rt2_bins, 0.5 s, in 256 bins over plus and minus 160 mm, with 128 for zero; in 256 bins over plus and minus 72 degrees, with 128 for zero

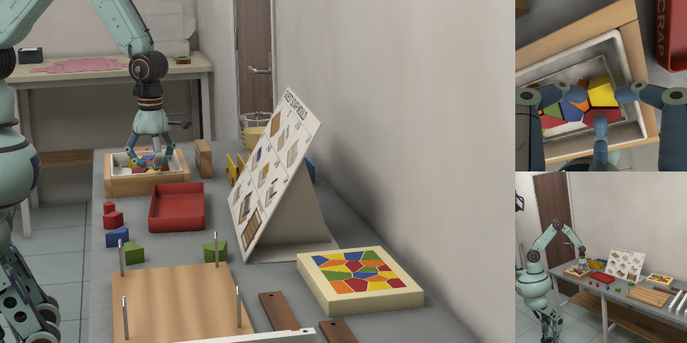R 380 -260 54, -2 1 -100, -81 -58 1, 37, tips 0 -27 132, 23 12 132, -23 12 132. Base. Camera 185 -2310 586, 21 94 -26, 97 -23 -3

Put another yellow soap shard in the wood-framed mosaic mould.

0 127 128 151 128 128 128 188 128 129 128 128 128 128 128 129 128 128 128 128
